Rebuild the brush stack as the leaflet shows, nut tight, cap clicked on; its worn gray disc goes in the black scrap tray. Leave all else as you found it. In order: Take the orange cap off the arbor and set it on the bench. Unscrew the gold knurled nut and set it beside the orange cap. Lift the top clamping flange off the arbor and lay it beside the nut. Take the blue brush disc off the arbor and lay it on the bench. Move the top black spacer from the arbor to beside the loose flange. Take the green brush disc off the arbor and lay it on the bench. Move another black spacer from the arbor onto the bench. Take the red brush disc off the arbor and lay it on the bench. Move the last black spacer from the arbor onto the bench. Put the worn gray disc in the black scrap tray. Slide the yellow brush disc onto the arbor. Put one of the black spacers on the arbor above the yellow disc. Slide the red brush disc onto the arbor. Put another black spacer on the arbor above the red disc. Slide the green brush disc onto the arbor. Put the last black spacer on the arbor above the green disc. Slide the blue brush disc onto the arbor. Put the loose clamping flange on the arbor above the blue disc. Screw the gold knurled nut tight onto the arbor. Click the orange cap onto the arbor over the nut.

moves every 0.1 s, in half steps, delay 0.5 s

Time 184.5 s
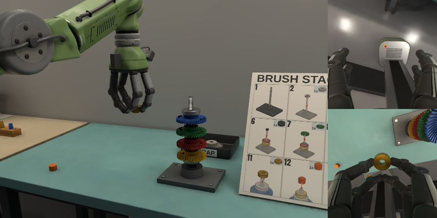C513 R479538436499600501581501441026t518479646i518521646m482505643r482494643e441497373 L333547414500600500599500489126t518574647i518426647m482426647r482574647e320512343

R557506488500496498500i500486496m500497499r500503499
R529520492t500510497i500485495
R506514496502498498500i500486496r500503499
R498502498t500509497i500487496m500498499r500502499
Rt500508497i500488496m500499499r500501499
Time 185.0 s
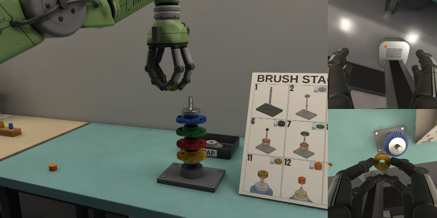C513 R503525433499600500585501447026t519479647i518521647m482505643r482494643e454484377 L333547414500600500599500489126t518574647i518426647m482426647r482574647e320512343

hold
hold
Rt500510497i500486496m500497499r500503499
R496498498t500512496i500482494m500493497r500507497
Rt500513495i500481493m500492496r500508496
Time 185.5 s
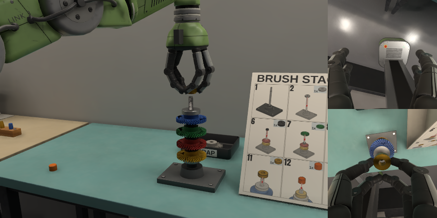C513 R512528431500600500586500449027t518479647i518522647m482506643r482493643e459484378 L333547414500600500599500489126t518574647i518426647m482426647r482574647e320512343

Ri500482493m500494497r500507497
Rt500512496i500483494m500495498r500505498
Rr500506498
hold
R498498500
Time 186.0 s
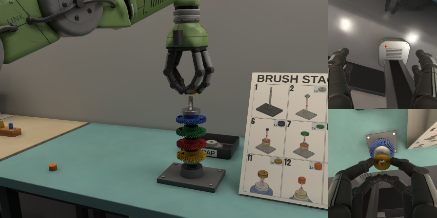C513 R512528431500600500586500449027t518479647i518521647m482506643r482493643e459485378 L333547414500600500599500489126t518574647i518426647m482426647r482574647e320512343

R498502500t500511496i500484494r500505498
R496504498i500485495m500496498r500504498
R496506498t500510497
R498506498r500503498
R498508498
hold
Rm500497499
Rm500496499
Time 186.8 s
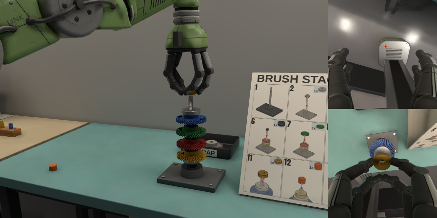C513 R511529431500600500586500449027t518479646i518521647m482506643r482493643e459485378 L333547414500600500599500489126t518574647i518426647m482426647r482574647e320512343

R496498498t500511496r500505498
hold
R498506498r500504498
R498516498
R498522498
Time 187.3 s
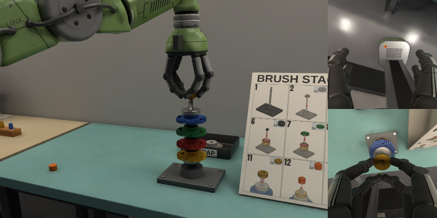C513 R511531431500600501586500449027t518478647i518521647m482506643r482493643e459486378 L333547414500600500599500489126t518574647i518426647m482426647r482574647e320512343

R498522498500502500500t500510497i500486496m500497499r500503499
R494514502500536500500
R487504507500580500500
R487502511500606500500
R489500513500614500500t500509497i500488496m500499499r500502499
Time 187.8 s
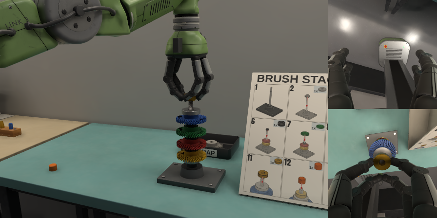C513 R511533431500600500586500449027t518479646i518521647m482506643r482493643e458488378 L333547414500600500599500489126t518574647i518426647m482426647r482574647e320512343

R493500516500616500500t500508497
R497500516500616500500e507512517
R501500514500616500500t500509497i500487496m500498499e507500515
R505500514500614500500t500511496i500483494m500494497r500506497e509496515
R507500513500614500500t500514495i500480493m500491496r500509496e511498515
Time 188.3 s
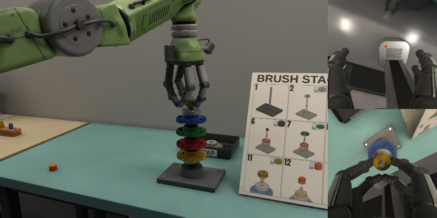C513 R510536433500600501550500414027t518479647i518521647m482506643r482493643e458493379 L333547414500600500599500489126t518574647i518426647m482426647r482574647e320512343

R511500511500616500500m500491496r500509496e513504515 Le500498502
R514500507500616500500t501515495i500479493m500491496r500510496e515502513
R516498503500614500500t501514495r500509496e513504509 Le500498500
R516498499500614498500i500480493m500492496r500508496e514502507
R516498495500616498500t500513496i500481493m500493497r500507497e512502503
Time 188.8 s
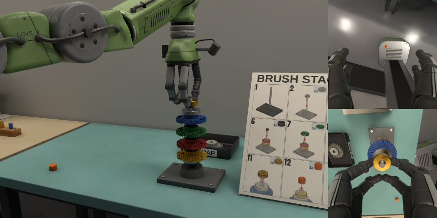C513 R510536437500600500446500416027t518479646i518521646m482506643r482493643e460495383 L333547414500600500599500489126t518574647i518426647m482426647r482574647e320512343

R515498491502616500500t500512496i500482493m500494497r500506497e512504501
R513498489502614500500t500511496i500482494e506500496
R509498487500614498500i500483494m500495498r500505498e502498494
R507498482498614500500i500484495e500498494
R505498482500616500500e503502492
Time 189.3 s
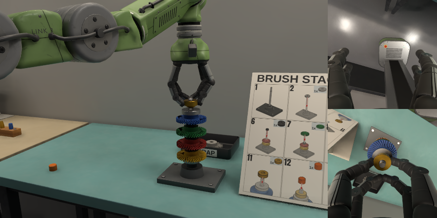C513 R514536440500600499400500508026t519479646i518521647m482505643r482494643e464495386 L333547414500600500599500489126t518574647i518426647m482426647r482574647e320512343

R501498480500616500500t500510497r500505498e499504490
R495498480500614500500e497504488
R493498481500614500500
R489498483500614500500i500485495m500496498r500504498
R487498485498614500500m500497498
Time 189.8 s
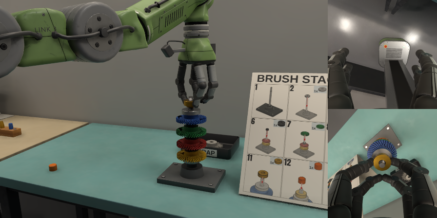C513 R518536437500600500461500592026t518479646i518521647m482506643r482493643e466495385 L333547414500600500599500489126t518574647i518426647m482426647r482574647e320512343

R485498487498616500500t500510497i500486496m500497499r500503499
R483498491500614500500t500509497i500488496m500498499r500502499
R484498495500586500500t500504499i500495499m500499500r500501500
R490498495500544500500t500500499i500501500m500499500r500499500
R502498498500482500500t500499500i500501500m500501500
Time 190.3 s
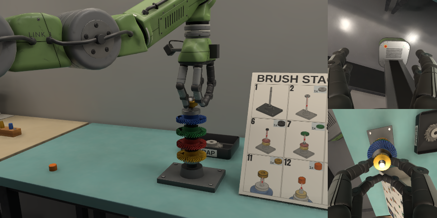C513 R517536432499600500572500569027t518479647i518521647m482506643r482493643e464500381 L333547414500600500599500489126t518574647i518426647m482426647r482574647e320512343

R510498501500422500500t500498500i500501500m500502500r500498500
R514498505500390500500t500498500i500502500m500503500r500498500
R513498509500382500500t500497500i500503500m500504500r500496500
R509498511500382500500t500492500i500509500m500518502r500483502
R507496513502382500500t500494500i500506500m500519503r500482503
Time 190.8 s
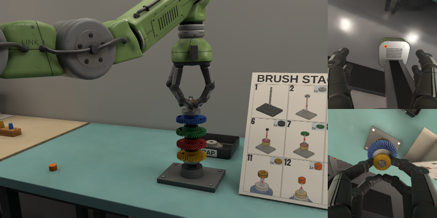C513 R514536430500600501600500503028t518478647i518522647m482507644r482492644e462502380 L333547414500600500599500489126t518574647i518426647m482426647r482574647e320512343

R503496514502382500500t500498500i500503500r500485502
R499496516500382498500m500508501
R495498516500382498500
R491496515502384500500r500498500
R487496513502384500500m500501500
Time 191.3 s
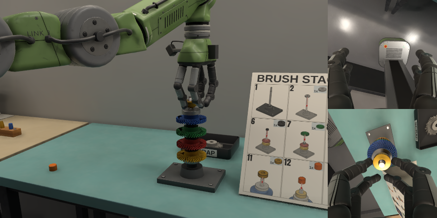C513 R518537432499600499556501583039t518472647i518527647m482513644r482486644e465496382 L333547414500600500599500489126t518574647i518426647m482426647r482574647e320512343

R485498511500382500500m500501500
R483498507500382500500
R482496503500384500500e488496499
R480498499500382500500e488508497
R480498497500382500500e488510495
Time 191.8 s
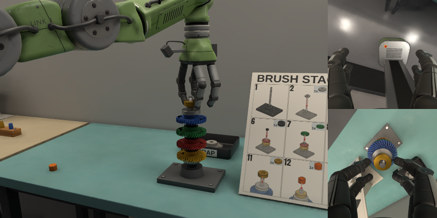C513 R518536437500600500449500586044t518470647i518530647m482529646r482471646e465490384 L333547414500600500599500489126t518574647i518426647m482426647r482574647e320512343

R480498493502382500500e487508491
R483498489500382500500e487506489
R485496485500382500500e489506489
R487496483500382500500e491504487
R491498481500382500500e493500487 Le500502502
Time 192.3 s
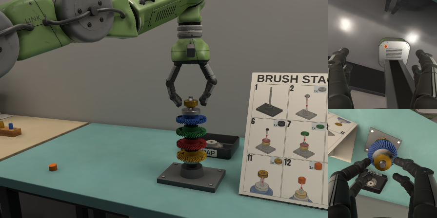C513 R514536439500600499400500492044t518470647i518530647m482530646r482470646e462487384 L333547414500600500599500489126t518574647i518426647m482426647r482574647e320512343

R495498480500382500500e497502488
R501498480500384500500e499500490 Le500504502
R505498480500382500500t500502500i500498500m500499501
R507498482500382500500t500507500i500492500m500494501r500506501e504500494
R509498485500384500500t500511500i500488500m500488500r500511501e508502497
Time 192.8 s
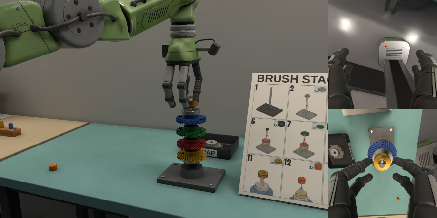C513 R509536436501600500475501403044t518470647i518530647m482530646r482470646e458489380 L333547414500600500599500489126t518574647i518426647m482426647r482574647e320512343

R507498490500418500500t500505499i500494499m500494499r500511500e506498500
R502496496500466500500t500501500i500494500m500494500r500506500
Rt500508497i500490496m500492497r500507497
R498498498500500500500t500517494i500477491m500480492r500518492
Rt500525490i500467484m500472486r500527486
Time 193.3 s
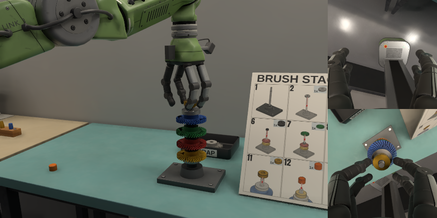C513 R511536432500600501568500427039t518473647i518528647m482528647r482471646e458489377 L333547414500600500599500489126t518574647i518426647m482426647r482574647e320512343

R494496502500534500500t500525490i500467484m500477488r500523488
R488496505500582500500t500525489i500466484m500484492r500516492
R487496509500608498500t500524490m500485493r500515493
R489498513500616498500i500467484
R493498516500616500500t501523490i500468485m500486493r500514493
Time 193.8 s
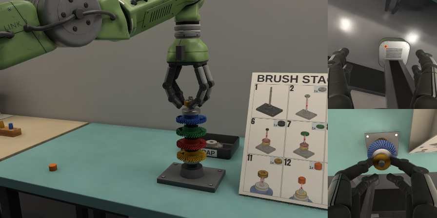C513 R512536431500600500590500457027t518478646i518521646m482508642r482492642e458489377 L333547414500600500599500489126t518574647i518426647m482426647r482574647e320512343

R497496516500616500500t501522491i500469486m500487493r500513493
R501496516500616500500t501521492i500470487m500489494r500512494e507510517
R505498514500616500500i500471488m500489495r500511495e509502515
R507498513500614498500t500520492i500472488m500490495r500510495e509498515
R511498511500614498500t500518493i500473489m500491496r500509496e511498515
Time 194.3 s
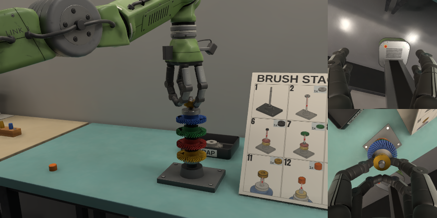C513 R509536434500600500528500404026t518479646i518521646m482505641r482494641e458494380 L333547414500600500599500489126t518574647i518426647m482426647r482574647e320512343

R514498507500616500500i500474489m500492496r500508496e513502513 Le500498502
R516498503500616500500t501517494i500475490m500493497r500507497e515500511
R516498501500616500500e513502509 Le500498502
R516498497500614498500t500516494m500494497r500506497e512502505
R515498491500614498500i500476491m500495497e512504503 Le500498502
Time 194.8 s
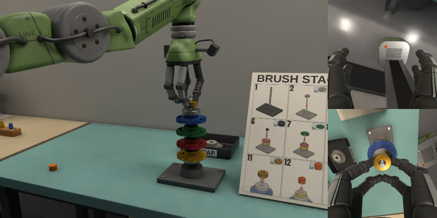C513 R510536438500600500435500424026t518479646i518521647m482505641r482494642e460495383 L333547414500600500599500489126t518574647i518426647m482426647r482574647e320512343

R513498489500616500500t500515495i500477492m500495498r500505498e510502499
R513498487500616500500m500496498e506498496
R509498483500614500500t501514495r500504498e502498494
R505498480500614500500i500478492m500496498e501502492
R501498480498616500500t500513496i500479493m500497499r500503499e499502490
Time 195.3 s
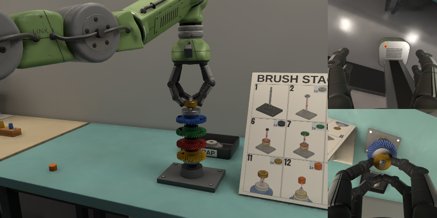C513 R515536439500600500403500523026t518479646i518522647m482505642r482494642e464495386 L333547414500600500599500489126t518574647i518426647m482426647r482574647e320512343

R497498480498616500500i500480493m500498499r500502499e497502490
R493500481500616500500t500512496e495504488
R491498483500616498500t500511496i500482494m500499500r500501500
R487498483500614500500i500483494m500501500r500499500
R485500487500614500500
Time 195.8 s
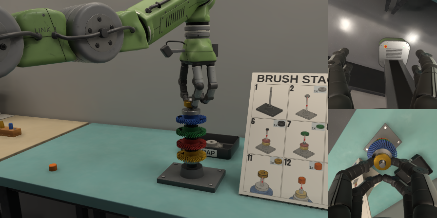C513 R518536436499600500486500599027t519479647i518522647m482506642r482493642e466496383 L333547414500600500599500489126t518574647i518426647m482426647r482574647e320512343

R483500491498614500500t500509497i500485495
R484498493498586500500t500505499i500494499
R492498497500544500500t500501500i500501500
R500500500500484500500t500499500i500502500m500501500r500499500
R510500503500422500500i500502500m500502500r500498500
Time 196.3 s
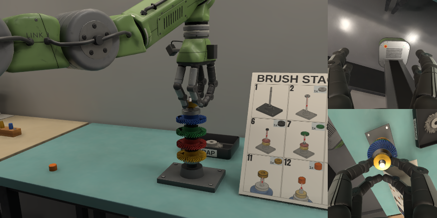C513 R517536432500600500575500566027t518479647i518522647m482507642r482493643e464499381 L333547414500600500599500489126t518574647i518426647m482426647r482574647e320512343

R514498505500390500500t500498500i500502500m500503501r500497501
R513496509500382500500t500497500i500503500m500504501r500496501
R509496511500382500500t500492500i500508500m500516503r500484503
R505496514502382500500t500494499i500505499m500517503r500483503
R501498514502384500500t500497499m500515502r500486502
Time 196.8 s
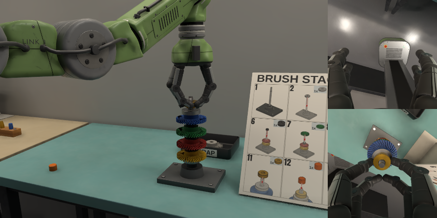C513 R514537431500600500598500518030t518477647i518523647m482508642r482492642e463502380 L333547414500600500599500489126t518574647i518426647m482426647r482574647e320512343

R499496516500382500500m500508501r500492501
R493498516500382500500t500501500m500504501r500496501
R491498515502384500500m500502501
R487498511502384500500
R483496509500382500500m500501500r500499500
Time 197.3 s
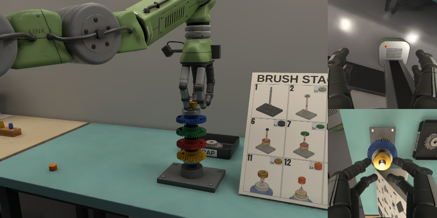C513 R518537434499600500530501595044t518470647i518530647m482521645r482479645e465495382 L333547414500600500599500489126t518574647i518426647m482426647r482574647e320512343

R481498507500382500500
R480498503502382500500e488498497
R480498499502382500500e486510495
R480496495500382500500e486506493
R483496491500382500500e487500491 Le500502502
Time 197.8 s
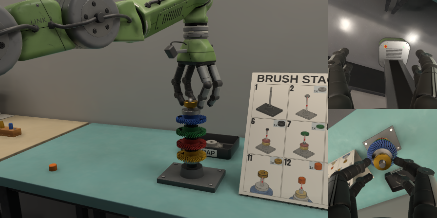C513 R516537438500600500420500560044t518470647i518530646m482529647r482471647e464488384 L333547414500600500599500489126t518574647i518426647m482426647r482574647e320512343

R483498487500382500500e487506489
R487498485500384500500e489506487 Le500504502
R489498483500382500500
R493498481500382500500e493504487
R497498480500382500500e497512488
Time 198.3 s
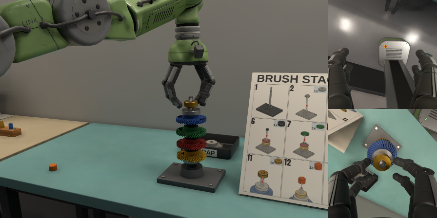C513 R512537439500600500407500464044t518470647i518530646m482530646r482470647e461488383 L333547414500600500599500489126t518574647i518426647m482426647r482574647e320512343

R501498480500382500500e501504490
R505498480500382500500t500501500i500499500m500499500r500501500e503498492
R509498485500382502500t500507500i500494500m500494500r500507500e504494494
R511498487500384502500t500511500i500488500m500488500r500512500
R509498491500418500500t500503499i500495499m500495499r500505499
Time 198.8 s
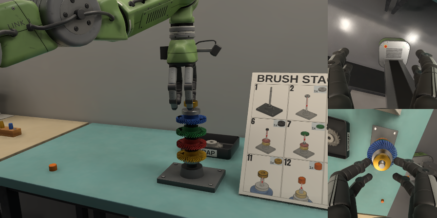C513 R509537435501600500503500400044t518470647i518530646m482530646r482470647e457490379 L333547414500600500599500489126t518574647i518426647m482426647r482574647e320512343

R502498494500466500500t500509496i500486495m500486495r500514495
Rt500518493i500476490m500477490r500523490
Rt500523491i500471487m500473488r500527488
Rt500521492i500473489m500484493r500516493
Rt500516495i500480494m500496500r500504500
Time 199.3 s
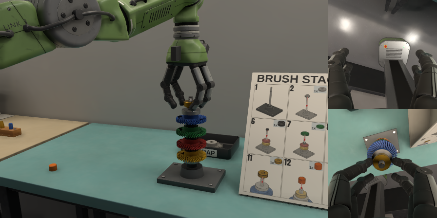C513 R512537431499600500586501449032t518476647i518525646m482525646r482476647e458488377 L333547414500600500599500489126t518574647i518426647m482426647r482574647e320512343

R496496500500514498500t500515495i500481494m500498500r500502500
R490496503500558498500t500511497i500487496m500503502r500498502
R485498507500598500500m500502501
R487498511500614500500t500513496i500484495m500499500r500501500
R489498513500616498500t500515495i500481493m500495498r500505498
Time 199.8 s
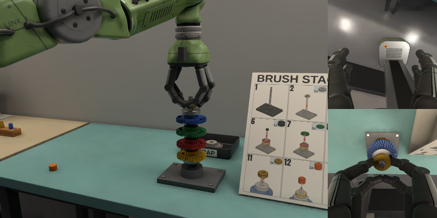C513 R512537431499600500593501462027t518478646i518521645m482506640r482494640e459487377 L333547414500600500599500489126t518574647i518426647m482426647r482574647e320512343

R493498514500616498500t500518494i500477491m500492496r500508496
R497498514500616500500t500519492i500474489m500490495r500510494
R501498514500616500500t501522491i500471487m500487493r500512493
R505498514500616500500t501523490i500469485m500486492r500514492
R509498513500616500500i500469486m500486493e511504515
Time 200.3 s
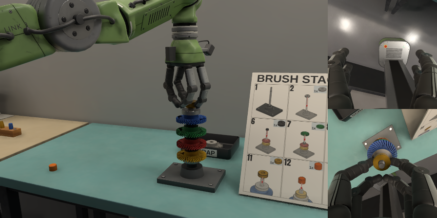C513 R510537433500600500543500410027t518478646i518521646m482508642r482493642e458492379 L333547414500600500599500489126t518574647i518426647m482426647r482574647e320512343

R511496509500616498500r500513493e511500513
R514496505500616498500t500522491m500487493e511498511
R516496503500616500500e513498511
R516496499500616500500e511498509
R516496495500616498500e512500505 Le500498502
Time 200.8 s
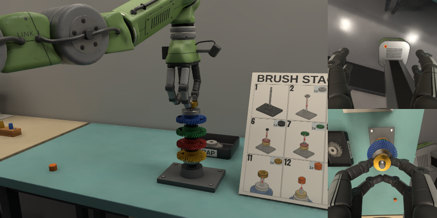C513 R510537437500600500449500414026t518479646i518521646m482506641r482495641e460496383 L333547414500600500599500489126t518574647i518426647m482426647r482574647e320512343

R515496491500616498500e512502503 Le500496502
R513496489500618500500e510498499
R511498485500616500500e506496496
R507496482500616500500e502498494
R505496480500616500500e503500492
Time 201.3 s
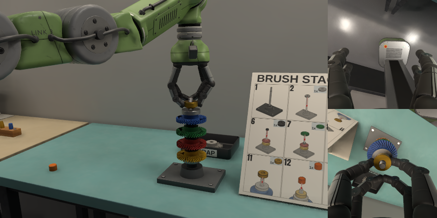C513 R514537439500600500400500507026t518480646i518522646m482505641r482495641e464496385 L333547414500600500599500489126t518574647i518426647m482426647r482574647e320512343

R501498480498616500500e499502490
R497496480498616500500e497502490
R493496481500616500500e491498487 Le500502502
R489498483500616500500
R487496485500616500500
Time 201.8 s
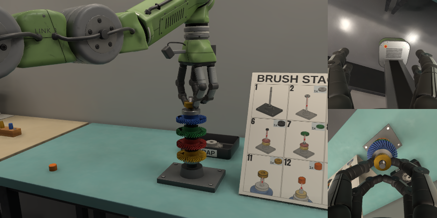C513 R518537436499600500472500596026t518480646i518522646m482505641r482495641e466496384 L333547414500600500599500489126t518574647i518426647m482426647r482574647e320512343

R485496487498616500500
R485498491498604500500t500514495i500479492m500492496r500508496
R488498495500568500500t500503499i500495499m500498499r500502499
R496496496500518500500t500499500i500501500m500501500r500499500
R506498498500452500500i500502500m500501500r500499500
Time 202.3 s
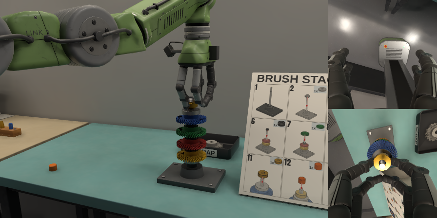C513 R517537432499600500565500576026t518480646i518521646m482505641r482495641e464498381 L333547414500600500599500489126t518574647i518426647m482426647r482574647e320512343

R512498503500402500500t500499500i500502500m500502500r500499500
R513498509500384500500t500499499i500502500m500502500r500498500
R511498513500382500500t500494499i500506500m500511502r500489502
R507498513500382500500t500492500i500507500m500517504r500482504
R501498514502382500500t500495500i500504500m500517504r500483504
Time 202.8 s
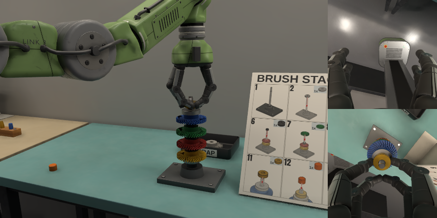C513 R514537430500600500599500514029t518477647i518522646m482507641r482493641e463502380 L333547414500600500599500489126t518574647i518426647m482426647r482574647e320512343

R497496516502382500500t500499500m500512503r500488503
R495496516500382500500t500501500r500493501
R493496516500382500500m500504501r500496501
R489498513502382500500
R485498511502382500500
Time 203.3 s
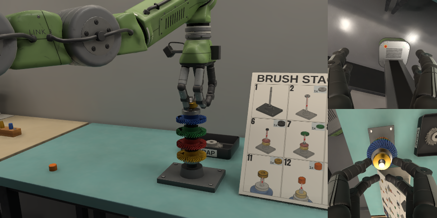C513 R518537433500600499538501592041t518471646i518528647m482517643r482483643e465496382 L333547414500600500599500489126t518574647i518426647m482426647r482574647e320512343

R481498507500382500500
R480498503500384500500
R480498501500384500500e488504497
R480496497502382500500
R480498493500382500500e487504491
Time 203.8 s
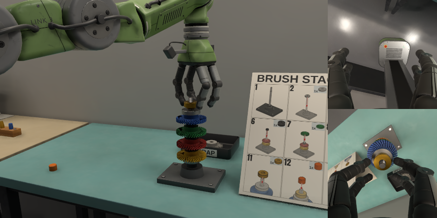C513 R517537438500600500433500574043t518470646i518530647m482529646r482470647e464490384 L333547414500600500599500489126t518574647i518426647m482426647r482574647e320512343

R483496489500382500500e487506491
R485498485500382500500e489508489
R489498483500382500500e491506487
R491498481500382500500e493506487
R495498480500382500500e495502488
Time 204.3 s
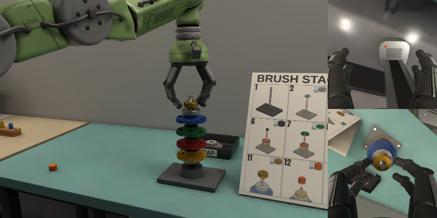C513 R513537439500600500404500472043t518470646i518530647m482530646r482470647e461488383 L333547414500600500599500489126t518574647i518426647m482426647r482574647e320512343

R499498480500382500500e499496488 Le500502502
R503498480500382502500e503500492
R507498482500382502500t500503500i500496500m500496500r500504500e504502494
R511498487500382500500t500509500i500490500m500491500r500510500
R511498489500398500500t500506500i500495500m500495500r500505500
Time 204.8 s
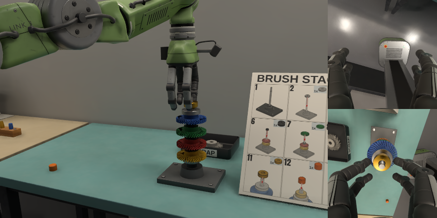C513 R509537436501600500483500401043t518470646i518530647m482530646r482470647e458490380 L333547414500600500599500489126t518574647i518426647m482426647r482574647e320512343

R505498492500442500500t500507498i500489497m500489497r500511497
Rt500514495i500479492m500479492r500521492
Rt500521492i500471488m500472488r500528488
Rt500514495i500480492m500487495r500513495
Rt500509497i500488496m500504502r500496502
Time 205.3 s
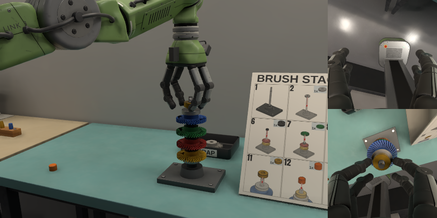C513 R511537431500600500582500442036t518474646i518526647m482526646r482474647e458489377 L333547414500600500599500489126t518574647i518426647m482426647r482574647e320512343

hold
R498494498
hold
hold
R492494501500548500500
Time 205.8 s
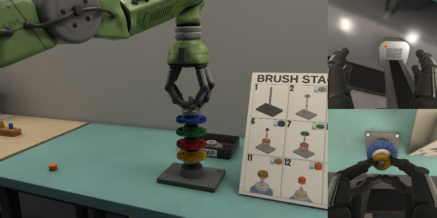C513 R512537431500600500594500465028t518477646i518521646m482506640r482494640e458487377 L333547414500600500599500489126t518574647i518426647m482426647r482574647e320512343

R485494507500598498500
R485496511500616498500t500512496i500485495m500497499r500503499
R487498513500616500500t500514495i500482493m500494497r500506497
R491498513500616500500t500516494i500479492m500491496r500509496
R495498516500616498500t500518493i500476490m500490496r500510495
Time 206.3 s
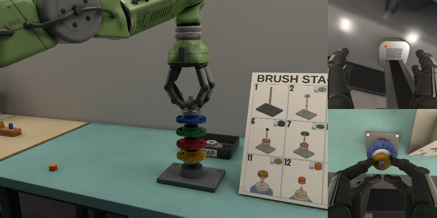C513 R512537431499600500592500460028t518477646i518521646m482510642r482490642e458487377 L333547414500600500599500489126t518574647i518426647m482426647r482574647e320512343

R499496516500616498500t500520492i500473488m500489495r500511495
R503496514500618500500i500472487m500488494r500512494
R507496513500616500500t500523491i500469486m500485493r500515493e513506515
R511496511500616498500e511498513
R514496507500616498500e511498513
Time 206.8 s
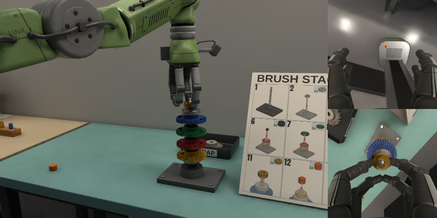C513 R509537435500600500508500400026t518478646i518520646m482506640r482494641e458493380 L333547414500600500599500489126t518574647i518426647m482426647r482574647e320512343

R514496503500616498500e513500511
R516498499500616500500t501522491i500467485r500515492e513500509 Le500498502
R516496497500618500500e514502507 Le500496502
R515496493500618498500e510498503
R513498489500616498500e506496498
